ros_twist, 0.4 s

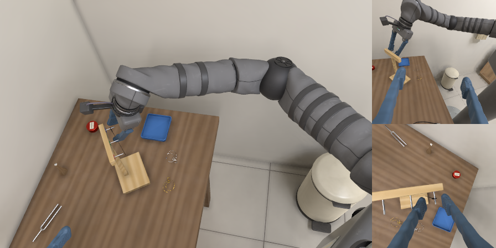R 662 1 208, 37 22 -90, 90 -33 28, 35. L 380 220 347, 18 -90 -39, -98 -20 1, 124. Camera 154 116 957, 43 -30 -85, -68 -73 -9

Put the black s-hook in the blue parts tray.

right_twist: {linear: {x: 0.007, y: 0.007, z: -0.016}, angular: {x: 0.00, y: 0.00, z: 0.00}}
right_gripper: {position: 0.026}
left_twist: {linear: {x: 0.000, y: 0.000, z: 0.000}, angular: {x: 0.00, y: 0.00, z: 0.00}}
left_gripper: {position: 0.124}
